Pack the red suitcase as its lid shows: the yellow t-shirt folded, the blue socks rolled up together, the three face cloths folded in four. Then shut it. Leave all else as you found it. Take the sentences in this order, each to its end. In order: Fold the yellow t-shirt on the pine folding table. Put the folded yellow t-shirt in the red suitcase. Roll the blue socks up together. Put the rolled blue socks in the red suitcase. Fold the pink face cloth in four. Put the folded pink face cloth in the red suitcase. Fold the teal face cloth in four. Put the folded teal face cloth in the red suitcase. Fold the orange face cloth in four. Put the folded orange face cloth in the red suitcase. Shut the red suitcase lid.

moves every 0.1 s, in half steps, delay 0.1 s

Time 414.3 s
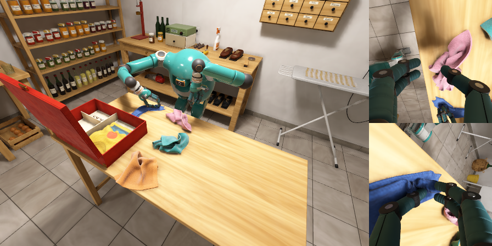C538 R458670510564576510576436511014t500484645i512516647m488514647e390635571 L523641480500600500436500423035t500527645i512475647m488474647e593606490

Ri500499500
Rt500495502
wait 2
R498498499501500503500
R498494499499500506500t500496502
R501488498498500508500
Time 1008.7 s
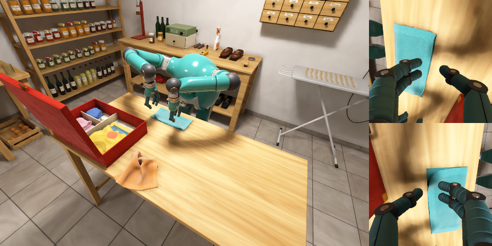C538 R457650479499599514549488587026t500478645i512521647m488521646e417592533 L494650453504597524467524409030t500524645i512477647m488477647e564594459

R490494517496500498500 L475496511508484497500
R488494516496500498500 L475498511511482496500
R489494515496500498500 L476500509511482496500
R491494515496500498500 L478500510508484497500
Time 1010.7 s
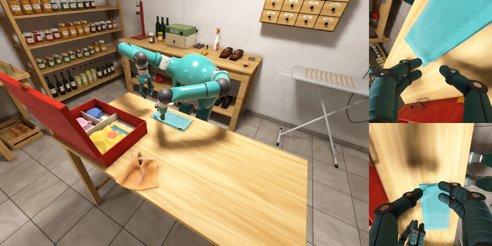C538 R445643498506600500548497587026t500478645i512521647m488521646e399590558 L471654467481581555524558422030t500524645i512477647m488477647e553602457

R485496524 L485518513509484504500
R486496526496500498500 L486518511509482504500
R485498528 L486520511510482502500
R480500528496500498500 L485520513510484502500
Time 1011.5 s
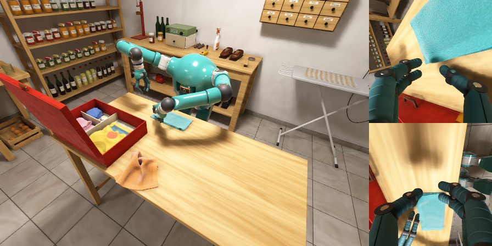C538 R437642511510599494548500587026t500478645i512521647m488521646e391593578 L465663473464572560537570439030t500524645i512477647m488477647e557609455

R490500513499500497500 L499510506
hold
R500500500 L500500500
hold
hold
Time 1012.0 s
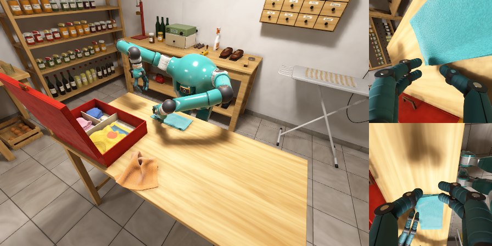C538 R435642513512599493548500587026t500478645i512521647m488521646e391593580 L465664474462571560537571440030t500524645i512477647m488477647e558610454

hold
L500502500500502500500
L499504502500504500500
L497506501500504500500
L497506501500504500500
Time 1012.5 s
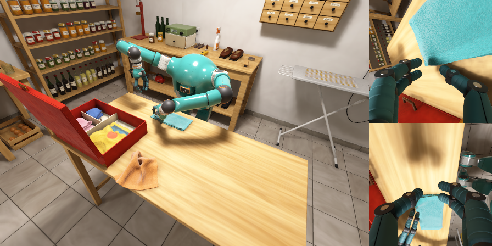C538 R435642513511599494549500587026t500478645i512521647m488521646e391593580 L464665474464571561536571439030t500524645i512477647m488477647e557610455

L499506502500506500500
L498506504500506500500
L498506504500506500500
L498506504501506498500
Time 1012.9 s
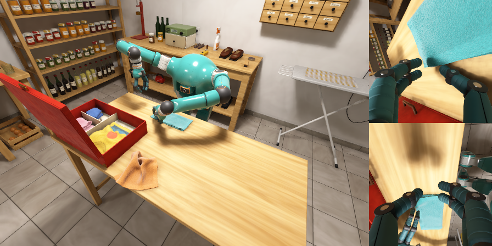C538 R435642513511599494548500587026t500478645i512521647m488521646e391593580 L464666475466571562533571438030t500524645i512477647m488477647e556611455

L496504505501506498500
L496502505500506500500
L497502505500506500500
L499502506500504500500
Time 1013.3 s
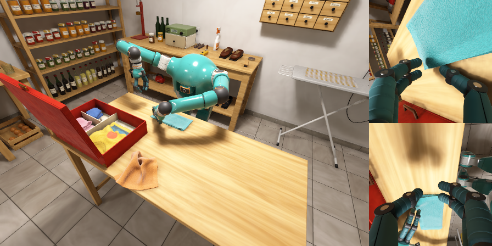C538 R435642513511599494548500587026t500478645i512521647m488521646e391593580 L463667476470571564531571436030t500524645i512477647m488477647e553612455

L498500508500504500500
L498500510500506500500
L499500511500506500500
L500500513500506500500
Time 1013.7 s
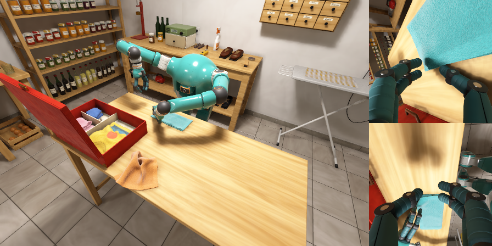C538 R435642513511599494548500587026t500478645i512521647m488521646e391593580 L463667477472571565529571435030t500524645i512477647m488477647e552613455

L502500514500506500500
L500500515500506500500
L500500515500504500500
L500500515500504500500
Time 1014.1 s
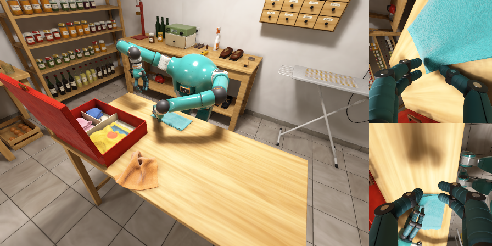C538 R435642513511599494548500587026t500478645i512521647m488521646e391593580 L463667481475571566526571434030t500524645i512477647m488477647e550613455

L502500514
L502500514
L500500513
L500500515
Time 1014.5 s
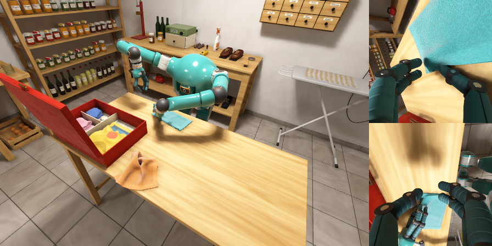C538 R435642513511599494548500587026t500478645i512521647m488521646e391593580 L464667483476571566525571434030t500524645i512477647m488477647e551612455

L500500513
L502500510
hold
hold
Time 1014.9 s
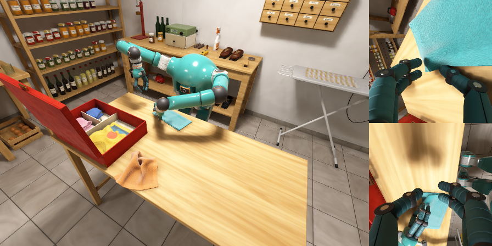C538 R435642513511599494548500587026t500478645i512521647m488521646e391593580 L464667486476571566525571434030t500524645i512477647m488477647e551612455

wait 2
L500500496
L500500491
L500498487
L500498485
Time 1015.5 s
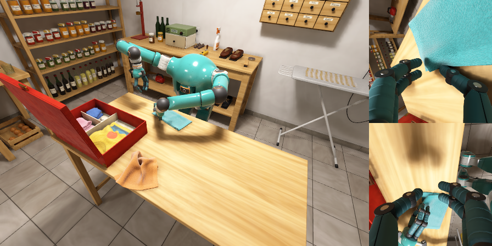C538 R435642513511599494548500587026t500478645i512521647m488521646e391593580 L464667485475571566525571434030t500524645i512477647m488477647e551612455

L501498483499498502500
L501498483497498501500
L501496483
L499494484496500498500
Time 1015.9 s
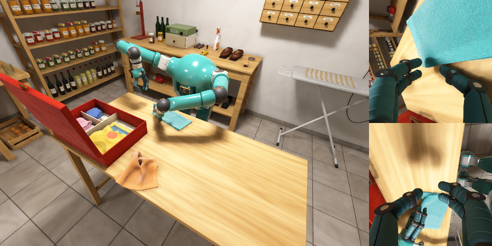C538 R435642513511599494548500587026t500478645i512521647m488521646e391593580 L464666481474571566525570434030t500524645i512477647m488477647e552612455

L499492484495500497500
L500492485495500497500
L501494489496500498500
L500496491496500498500
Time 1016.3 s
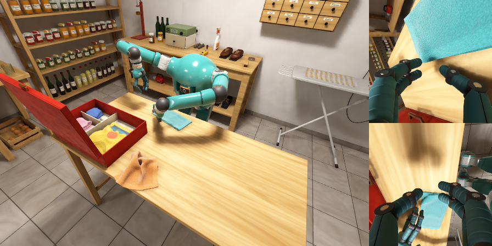C538 R435642513511599494548500587026t500478645i512521647m488521646e391593580 L464665478475573563526568432030t500524645i512477647m488477647e551611456

hold
hold
L500500500
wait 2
L496500503500502500500
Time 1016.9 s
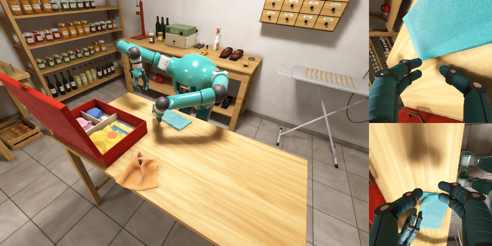C538 R435642513511599494548500587026t500478645i512521647m488521646e391593580 L464664477476575562527567430030t500524645i512477647m488477647e550610456

L495502506500504500500
L491504509498506499500
L490506511497506501500
L490504511497506501500
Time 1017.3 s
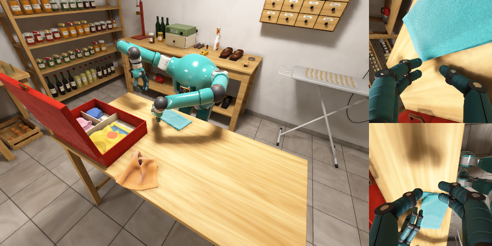C538 R435642513511599494549500587026t500478645i512521647m488521646e391593580 L463665478478575562525566429030t500524645i512477647m488477647e548610456

L492504512498506499500
L492504512498506499500
L492504512498506499500
L493504510498508499500
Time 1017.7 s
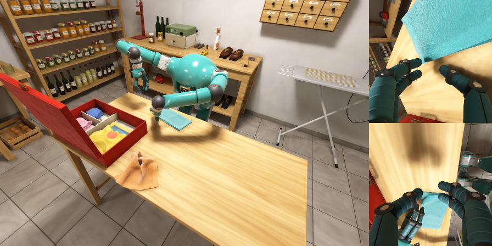C538 R435642513511599494548500587026t500478645i512521647m488521646e391593580 L461666481481576562521565427030t500524645i512477647m488477647e545610457

L493504510498508499500
L495504511498506499500
L495504511496506498500
L498502510496506498500
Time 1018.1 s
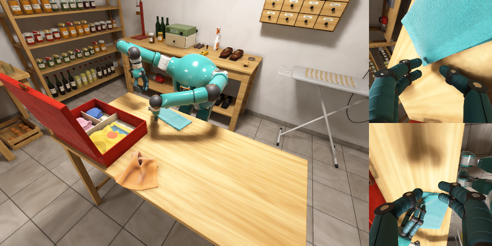C538 R435642513511599494548500587026t500478645i512521647m488521646e391593580 L460667483485577562518564425030t500524645i512477647m488477647e542611458

L498502510497506501500
L497502512497506501500
L497504512498508499500
L498502510498508499500
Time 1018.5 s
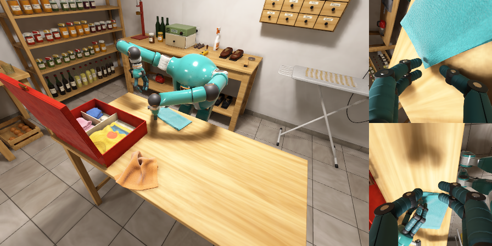C538 R435642513511599494548500587026t500478645i512521647m488521646e391593580 L459667485488578561514562423030t500524645i512477647m488477647e540610459

L499502511498506499500
L501502512497506501500
L501504512498506499500
L500502509498506499500
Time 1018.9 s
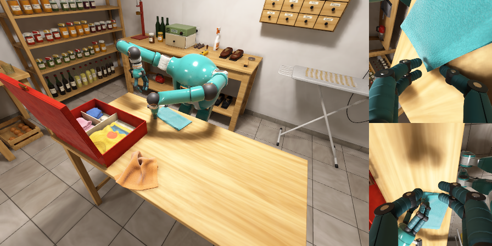C538 R435642513511599494548500587026t500478645i512521647m488521646e391593580 L459668488491579560511561421030t500524645i512477647m488477647e538610459

hold
L501500503
hold
hold
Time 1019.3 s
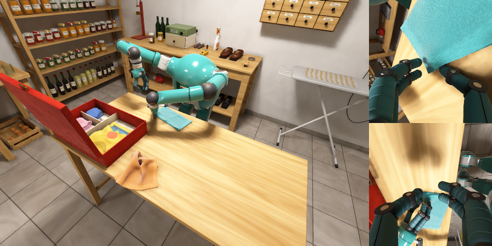C538 R435642513511599494548500587026t500478645i512521647m488521646e391593580 L459668489493580560509560421030t500524645i512477647m488477647e537610460

hold
L501498503
L503498504
L503494504
L503492504
L502492505
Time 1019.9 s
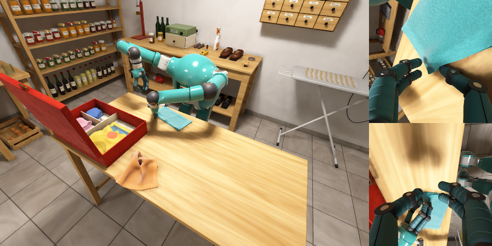C538 R435642513511599494548500587026t500478645i512521647m488521646e391593580 L460667489493580560509560421030t500524645i512477647m488477647e538609460

L502492505
L503490504
L504488502
L504490502
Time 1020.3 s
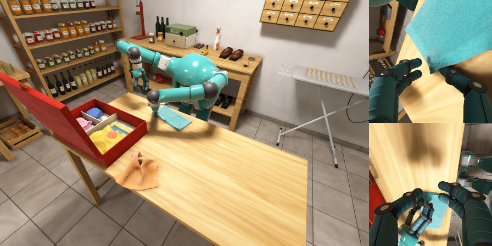C538 R435642513511599494548500587026t500478645i512521647m488521646e391593580 L460665490493580560509560421030t500524645i512477647m488477647e539608459

L503490504
L503490504e501486503
L501492503
L501494503
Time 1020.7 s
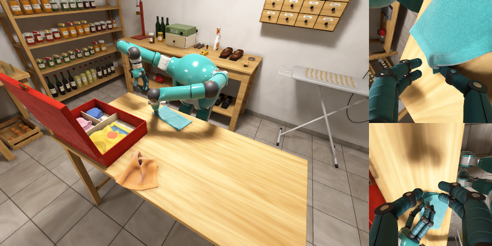C538 R435642513511599494548500587026t500478645i512521647m488521646e391593580 L461663491493580560509560421030t500524645i512477647m488477647e539606460

L502494501
hold
hold
hold
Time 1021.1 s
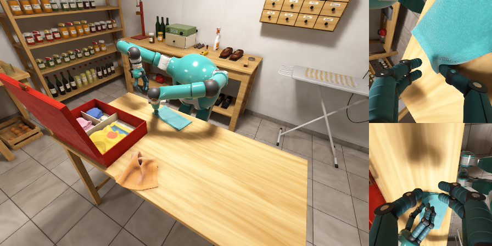C538 R435642513511599494548500587026t500478645i512521647m488521646e391593580 L461662491493580560509560421030t500524645i512477647m488477647e539605460

L497504501
L495506502
L490508502
L488510501
